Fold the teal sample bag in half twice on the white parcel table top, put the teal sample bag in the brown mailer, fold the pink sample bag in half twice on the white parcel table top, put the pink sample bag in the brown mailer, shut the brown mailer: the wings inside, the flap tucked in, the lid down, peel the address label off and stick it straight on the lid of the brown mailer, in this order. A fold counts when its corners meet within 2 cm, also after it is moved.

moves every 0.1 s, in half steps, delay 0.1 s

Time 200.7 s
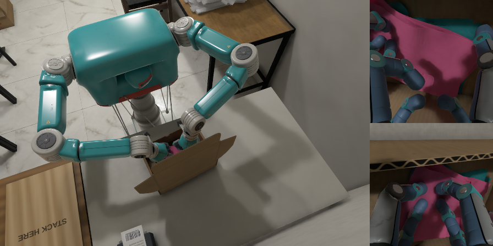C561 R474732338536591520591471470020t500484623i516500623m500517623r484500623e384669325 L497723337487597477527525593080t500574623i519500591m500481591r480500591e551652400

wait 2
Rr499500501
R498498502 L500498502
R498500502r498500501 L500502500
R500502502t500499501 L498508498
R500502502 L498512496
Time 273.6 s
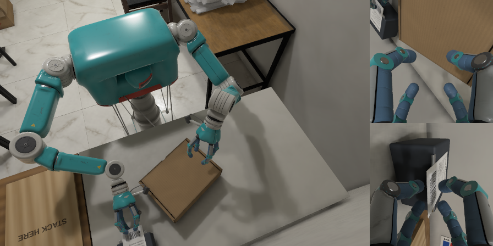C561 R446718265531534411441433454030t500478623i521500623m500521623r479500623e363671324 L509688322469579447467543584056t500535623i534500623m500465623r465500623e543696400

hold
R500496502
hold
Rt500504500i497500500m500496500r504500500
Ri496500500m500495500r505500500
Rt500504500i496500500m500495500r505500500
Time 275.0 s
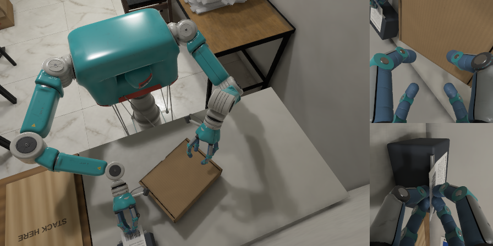C561 R446718264530534411441433454005t500490623i510500623m500508624r491500624e364671324 L509688322469579447467543584056t500535623i534500623m500465623r465500623e543697400

Rt500505500i495500500
Rt500506500i499500500m500499499r502500499
Rt500506496i491500495m500490495r511500494
Rt500517488i475500482m500474483r527500481
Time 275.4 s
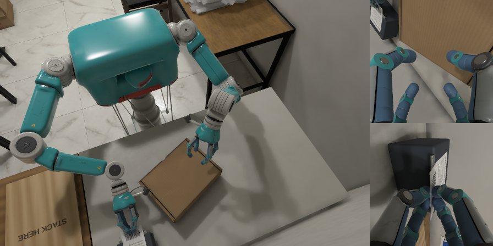C561 R446718264531534411441433454003t500492625i508500624m500509623r493500624e364671324 L509688322469579447467543584056t500535623i534500623m500465623r465500623e543697400

Rt500526478i464500467m500464468r537500466
Rt500529475i462500461m500462462r538500460
Rt500528476i463500462m500463463r537500461
Rt500527477i464500463
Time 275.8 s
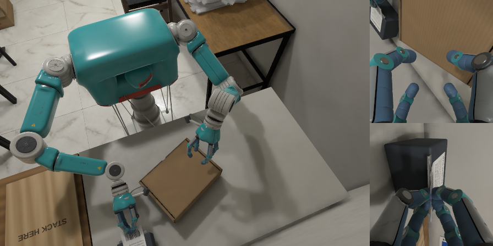C561 R446717263530533411441433455000t500494622i506500623m500506623r495500623e364671324 L509688322469579447467543584056t500535623i534500623m500465623r465500623e543697400

hold
Rr537500462
hold
R498500504
R498496502
R500488502
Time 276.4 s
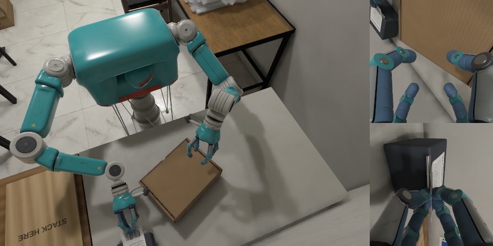C561 R446717263530533411441433455000t500494622i506500623m500506623r495500623e364671324 L509689322469579447467543584056t500535623i534500623m500465623r465500623e543697400

R500478500
R500464496
R502454494t500522483i469500473m500469473r532500471
R500434502t500521484i471500476m500471476r531500474e494460500
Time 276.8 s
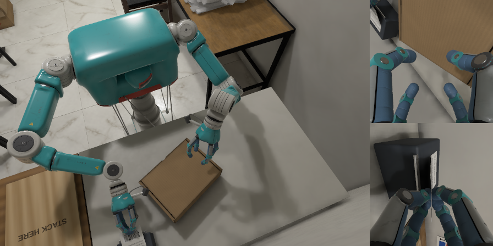C561 R446712262530534411441433454000t500495622i506500622m500506622r495500623e363669323 L509688322469579447467543584056t500535623i534500623m500465623r465500623e543697400

R501416516500496500500t500519486i473500478m500472478r529500476e488448501
R509424541500490500500t500520485e484456503
R521446564500484500500e488468503
R535470585500476500500e490478503
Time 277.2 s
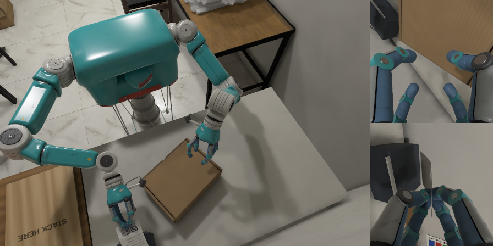C561 R448697268535534413444433451000t500494622i506500622m500506622r495500623e361660324 L509689322469579447467543584056t500535623i534500623m500465623r465500623e543697400

R544486598500470500500e494488502
R546494604500468500500e504496498
R548500602500468500500e508504499 L498502500
R551500596500472500500e522502498 L493500489
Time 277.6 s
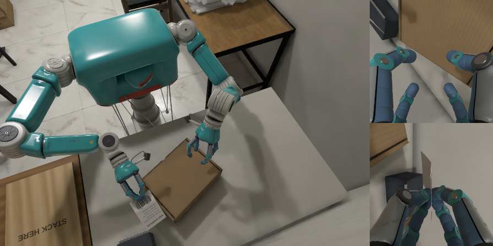C561 R458695289553534423456433440000t500494622i506500622m500506622r495500623e360656324 L509689322469579447467543584056t500535623i534500623m500465623r465500623e543697400

R551502592500476500500e534504497 L481502480
R552516580500482500500e544518496 L465514461
R553528566500490500500e558528497 L453524440
R552530552500496500500e562530499 L445524431
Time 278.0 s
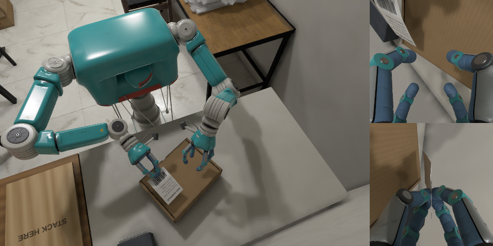C561 R472698310566534433466434433000t500494622i506500622m500506622r495500623e371660323 L502692313468579447467543584056t500535623i534500623m500465623r465500623e537695395

R545532544e560532503 L445528437
R530532530e542530503 L452528450
R513532515e524528504 L463526463
R504528506e510524503 L474518478
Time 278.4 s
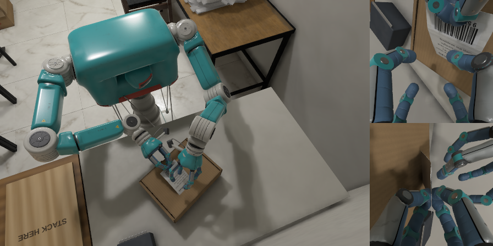C561 R478705316566534433467434433000t500494622i506500622m500506622r495500623e379665324 L493698302469579448467543584056t500535623i534500623m500465623r465500623e529694390

R500518502t500521484i473500479m500473478e500514500 L483512489
R500508502 L492506495
hold
hold
